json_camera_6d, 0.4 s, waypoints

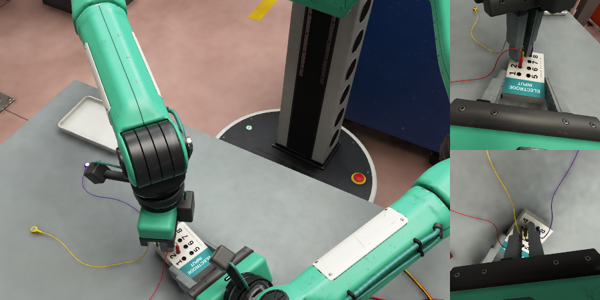R -89 140 784, 0 65 76, 7 -76 65, 10. L -47 173 782, -58 -20 79, 76 -49 43, 59. Camera 727, 0 -65 -76
{"right": {"position": [-0.089, 0.140, 0.784], "rotation": [-0.998, -0.053, 0.047, 0.070, -0.757, 0.650], "gripper": 0.010}, "left": {"position": [-0.047, 0.173, 0.782], "rotation": [-0.302, -0.846, -0.439, 0.756, -0.493, 0.431], "gripper": 0.059}}

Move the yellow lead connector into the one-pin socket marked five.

{"right": {"position": [-0.089, 0.139, 0.783], "rotation": [-0.998, -0.052, 0.046, 0.070, -0.757, 0.650], "gripper": 0.000}, "left": {"position": [-0.047, 0.174, 0.784], "rotation": [-0.309, -0.848, -0.431, 0.757, -0.494, 0.429], "gripper": 0.050}}
